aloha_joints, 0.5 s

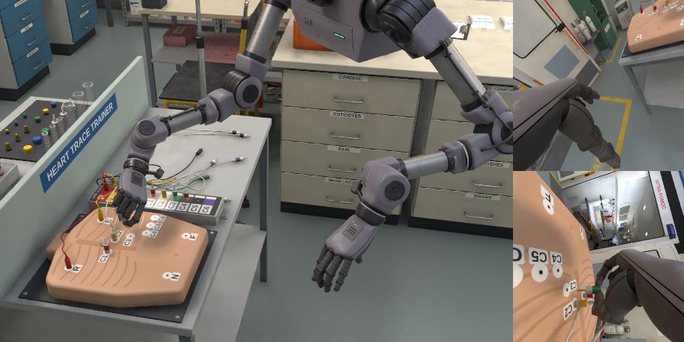R joints 26 -5 63 52 -51 -113, 654 -84 107, 67 11 -73, 10 96 24, 0, tips 14 35 108, 22 55 109, 5 45 62, -12 43 56, -28 40 51. L joints -34 37 124 15 -50 26, 329 383 140, 0 0 -100, -100 0 0, 96, tips 15 12 123, 26 -105 124, 5 -106 125, -16 -106 122, -40 -102 103. Torso joints 616. Base. Camera 1007 1070 1044, -46 -69 -56, -83 56 -1
[-0.600, 0.650, 2.166, 0.254, -0.874, 0.459, 1.00, 0.015, 0.012, 0.123, 0.026, -0.105, 0.124, 0.005, -0.106, 0.125, -0.016, -0.106, 0.122, -0.040, -0.102, 0.103, 0.447, -0.093, 1.101, 0.905, -0.884, -1.980, 0.00, 0.014, 0.035, 0.108, 0.022, 0.055, 0.109, 0.005, 0.045, 0.062, -0.012, 0.043, 0.056, -0.028, 0.040, 0.051, 0.616, 0.000, 0.000, 0.000]

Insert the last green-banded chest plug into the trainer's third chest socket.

[-0.600, 0.652, 2.166, 0.255, -0.873, 0.460, 1.00, 0.015, 0.012, 0.123, 0.026, -0.105, 0.124, 0.005, -0.106, 0.125, -0.016, -0.106, 0.122, -0.040, -0.102, 0.103, 0.457, -0.086, 1.059, 0.934, -0.865, -2.016, 0.00, 0.017, 0.041, 0.105, 0.022, 0.049, 0.106, 0.005, 0.045, 0.063, -0.012, 0.043, 0.056, -0.027, 0.040, 0.051, 0.616, 0.000, 0.000, 0.000]
